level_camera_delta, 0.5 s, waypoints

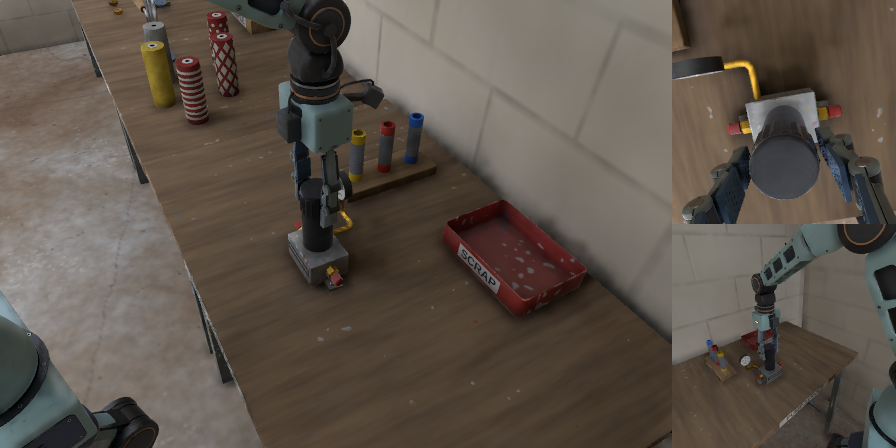R -21 520 607, 0 100 0, 54 0 -84, 63. Base. Camera 662, 1 68 73, 100 -2 0

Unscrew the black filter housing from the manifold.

R500499501500503500473 B500500500
